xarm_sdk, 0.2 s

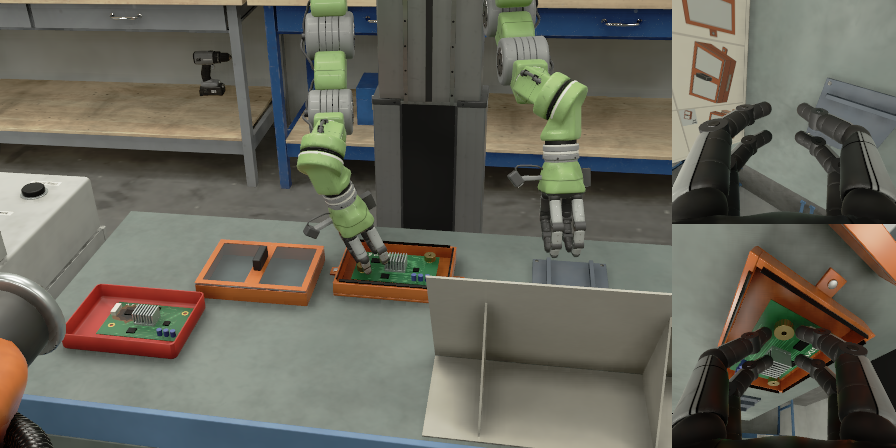R 489 -49 50, -19 29 -94, -84 -55 0, 25, tips 18 -20 146, 18 20 147, -18 20 147, -18 -21 146. L 549 302 140, 37 8 -93, -91 -18 -37, 27, tips 18 21 146, 18 -21 147, -18 -21 147, -18 21 146. Base. Camera 1821 212 917, -84 -20 -50, -21 98 -5
right.set_servo_cartesian([489.0, -48.8, 49.6, -180.0, 19.9, -56.7])
right.set_gripper_position(166)
right.move_thumb(18.1, -20.2, 146.4)
right.move_index(18.4, 20.4, 146.8)
right.move_middle(-18.4, 20.0, 146.6)
right.move_ring(-18.4, -21.1, 146.2)
left.set_servo_cartesian([549.0, 301.9, 140.1, -158.0, 0.5, -78.7])
left.set_gripper_position(180)
left.move_thumb(18.3, 21.3, 146.2)
left.move_index(18.4, -21.5, 146.6)
left.move_middle(-18.4, -21.5, 146.5)
left.move_ring(-18.4, 21.3, 146.4)
base.move(0.0, 0.0, 0.0)

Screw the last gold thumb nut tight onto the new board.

right.set_servo_cartesian([488.6, -49.0, 47.0, -180.0, 19.8, -56.8])
right.set_gripper_position(35)
right.move_thumb(18.1, -15.2, 146.4)
right.move_index(18.4, 15.4, 146.8)
right.move_middle(-18.4, 15.0, 146.6)
right.move_ring(-18.4, -22.1, 146.2)
left.set_servo_cartesian([549.0, 302.1, 140.0, -158.1, 0.5, -78.7])
left.set_gripper_position(181)
left.move_thumb(18.4, 20.7, 145.8)
left.move_index(18.4, -21.4, 146.7)
left.move_middle(-18.4, -21.8, 146.6)
left.move_ring(-18.4, 21.6, 146.5)
base.move(0.0, 0.1, 0.0)
